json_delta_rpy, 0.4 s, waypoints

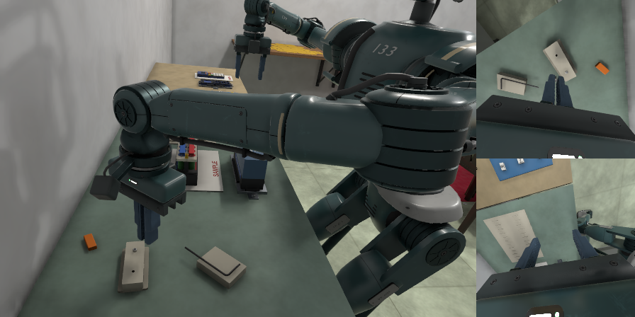R 300 -379 182, -1 0 -100, -100 1 1, 64. L 545 261 66, 0 0 -100, 77 -63 0, 5. Base. Camera 488 665 417, -16 -87 -46, -99 12 11

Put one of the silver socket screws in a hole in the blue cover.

{"right": {"position": {"x": 0.0, "y": 0.0, "z": -0.5}}, "left": {"position": {"x": -71.3, "y": -124.0, "z": 27.3}, "rotation": {"roll": 0.1, "pitch": 0.2, "yaw": -2.2}, "grip": 0.00}}
